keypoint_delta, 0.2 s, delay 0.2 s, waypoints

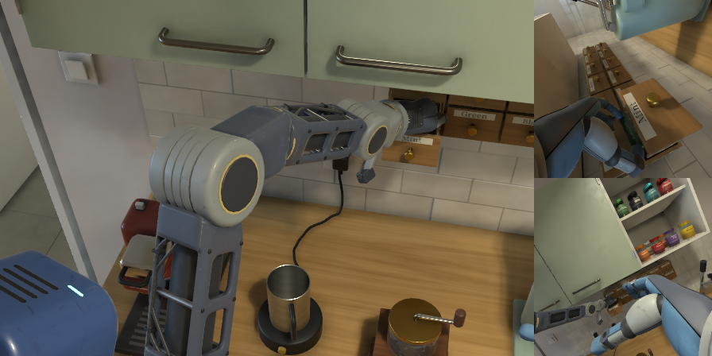R 257 563 403, -68 14 72, 71 -12 69, 81, tips 13 -10 103, 18 89 104, 3 90 105, -11 90 102. L 214 768 932, 3 55 84, -100 7 -1, 35, tips 13 -7 96, 13 -71 96, 5 -38 52, -9 -36 47. Camera 1210, -3 70 72, 100 5 0

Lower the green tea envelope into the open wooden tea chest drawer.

R500500499 L501501500504498500495498500t500501501i500499501m500500500r500500501
